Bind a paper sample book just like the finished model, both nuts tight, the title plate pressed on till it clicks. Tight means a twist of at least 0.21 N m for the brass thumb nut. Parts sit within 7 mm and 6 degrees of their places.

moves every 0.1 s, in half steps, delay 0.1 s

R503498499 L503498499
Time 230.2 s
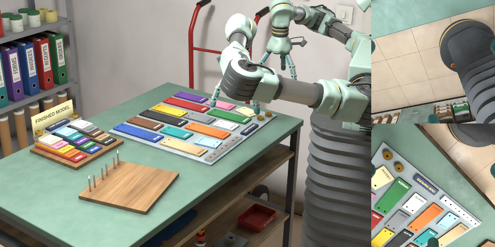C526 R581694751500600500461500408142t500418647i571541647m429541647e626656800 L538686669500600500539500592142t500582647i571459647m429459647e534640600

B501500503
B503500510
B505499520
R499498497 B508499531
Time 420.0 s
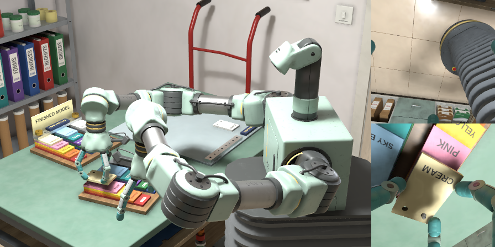C526 R426735640497599489461489409064t500455647i532521646m469520646e486691684 L474703549501600500497500600142t500582647i571459647m429459647e500656485

hold
hold
R503506499502498501500
R503512499504498500500
R503516499
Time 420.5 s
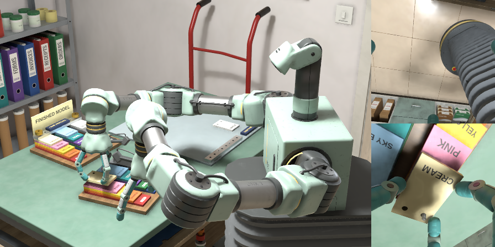C526 R426736640497599490462490408064t500455647i532521646m469520646e486692684 L474703549501600500497500600142t500582647i571459647m429459647e500656485

R503512499t500505499i500497499m500497499
R504508502t500502500i500499500m500499500
R504504502t500499500i501500500m499500500
Rt500498500i502501500m498501500
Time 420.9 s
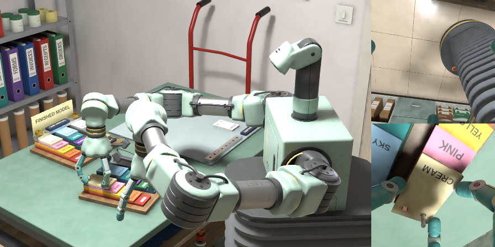C526 R426738640497600491462491408065t500454647i532521646m469520646e486693684 L474703549501600500497500600142t500582647i571459647m429459647e500656485

R503498499t500496500i503502500m497502500
Rt500496500i504502500m496502500
Ri508503501m491504501
Rt500501500
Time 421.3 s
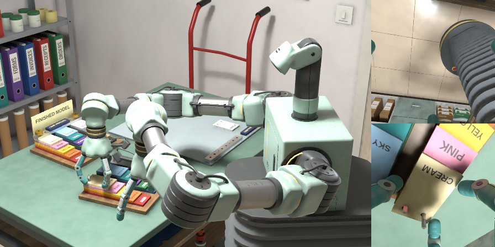C526 R426738640497600491462491408075t500450647i537523646m464523646e486693684 L474703549501600500497500600142t500582647i571459647m429459647e500656485

R502492501m494502500
R504468502i503500500
R508442506
R527428529i501500500
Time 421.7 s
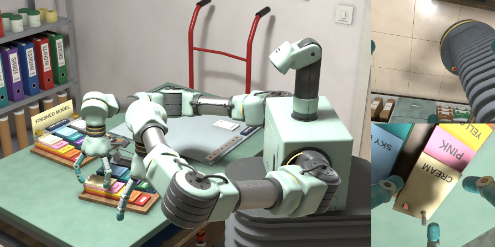C526 R427735640497600491462491408081t500451647i542524647m458525647e486690684 L474703549501600500497500600142t500582647i571459647m429459647e500657485

R552432557500502500500t500499499m499500500
R581456591500504500500
R599478611500506500500
R608494624501506498500
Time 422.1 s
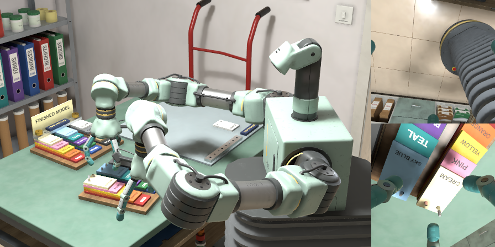C526 R438726653496600492460491409082t500451646i542524647m458525647e495686699 L474703549501600500497500600142t500582647i571459647m429459647e500657485

R610498625501506498500i501501500
R609498622501506498500
R610498620501508498500
R610498620
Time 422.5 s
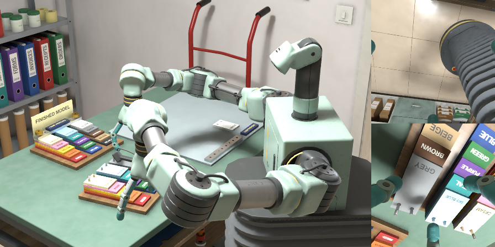C526 R457726675496600492456491410083t500450646i543525647m458525647e515687718 L474703549501600500497500600142t500582647i571459647m429459647e500657485

R609496622503506499500m499501500
R609498622503506499500
R609498622503508499500
R609498622501506498500
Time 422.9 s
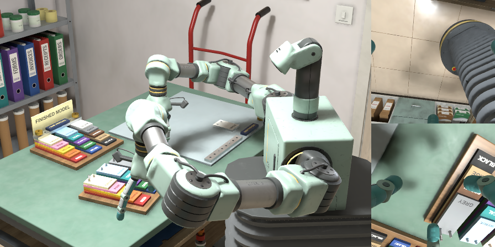C526 R476726697496600493453492412083t500450646i543525647m457525647e540684731 L474703549501600500497500600142t500582647i571459647m429459647e500657485

R609496622501506498500t500499500i501500500m499500500
R610496620501506498500
R610496620503508499500
R610496620503506499500
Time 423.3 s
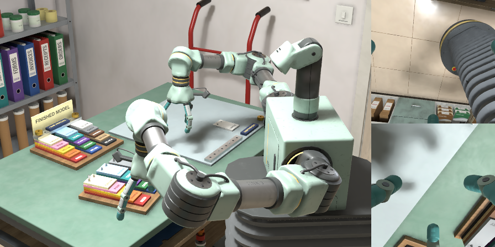C526 R495726718496600494449493414084t500450646i543525647m456525647e565679735 L474703549501600500497500600142t500582647i571459647m429459647e500657485

R609496622503506499500i501501500
R609498622501506498500
R609498622501506498500
R609498622503506499500
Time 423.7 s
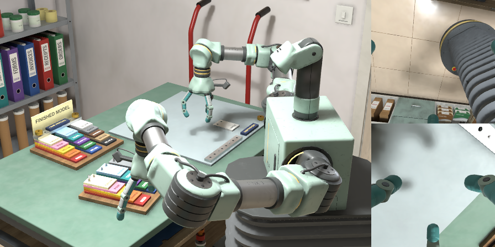C526 R514726740497600494446493416085t500450646i544525647m456525647e585672733 L474703549501600500497500600142t500582647i571459647m429459647e500657485

R606500619503506499500t500499500m499501500
R592518600503506499500
R573542579503506499500e529506493
R541562546e513522499
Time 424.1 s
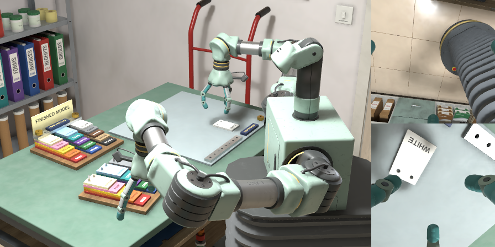C526 R530729759497600495443494418086t500449646i544526647m456526647e595669730 L474703549501600500497500600142t500582647i571459647m429459647e500657485

R519568521e503530503
R506548502
R502522496
hold
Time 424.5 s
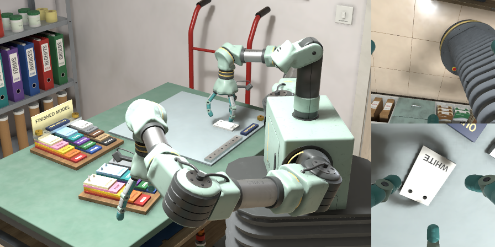C526 R533739762497600496443495418086t500449646i544526647m456526646e596673730 L474703549501600500497500600142t500582647i571459647m429459647e500657485

hold
hold
R502518496
R502540496
